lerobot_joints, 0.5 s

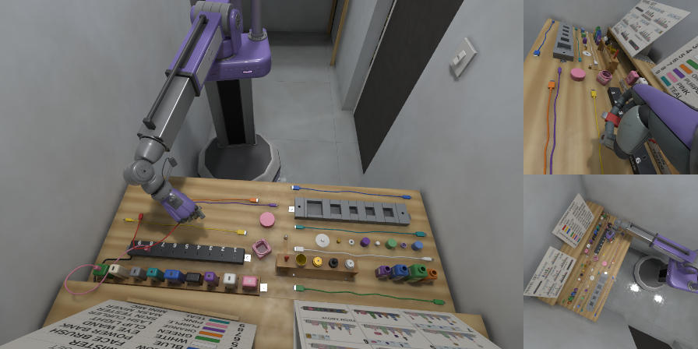R joints 19 83 218 40 -77 -65, 747 -106 111, -15 17 -98, 73 69 1, 0, tips 18 34 104, 18 61 105, 7 33 70, -8 28 64, -17 31 57. Torso joints 692. Base. Camera 1134 92 891, -55 4 -83, 9 100 -2
{"j1.pos": 19.1, "j2.pos": 82.7, "j3.pos": 217.8, "j4.pos": 39.5, "j5.pos": -77.1, "j6.pos": -65.4, "grip.pos": 0, "thumb_x.pos": 17.5, "thumb_y.pos": 33.9, "thumb_z.pos": 104.1, "index_x.pos": 18.4, "index_y.pos": 61.2, "index_z.pos": 104.6, "middle_x.pos": 6.6, "middle_y.pos": 32.8, "middle_z.pos": 70.0, "ring_x.pos": -7.6, "ring_y.pos": 28.3, "ring_z.pos": 64.4, "little_x.pos": -17.1, "little_y.pos": 30.9, "little_z.pos": 56.9, "t1.pos": 692.0, "forward.pos": 0.0, "left.pos": 0.0, "turn_left.pos": 0.0}

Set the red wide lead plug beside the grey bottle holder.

{"j1.pos": 22.1, "j2.pos": 94.1, "j3.pos": 156.3, "j4.pos": 34.1, "j5.pos": -70.1, "j6.pos": -32.3, "grip.pos": 0, "thumb_x.pos": 18.5, "thumb_y.pos": 43.4, "thumb_z.pos": 98.6, "index_x.pos": 20.4, "index_y.pos": 50.6, "index_z.pos": 99.1, "middle_x.pos": 6.6, "middle_y.pos": 32.8, "middle_z.pos": 70.2, "ring_x.pos": -8.6, "ring_y.pos": 29.4, "ring_z.pos": 62.6, "little_x.pos": -16.6, "little_y.pos": 31.0, "little_z.pos": 57.7, "t1.pos": 692.0, "forward.pos": -0.1, "left.pos": 0.0, "turn_left.pos": 0.0}
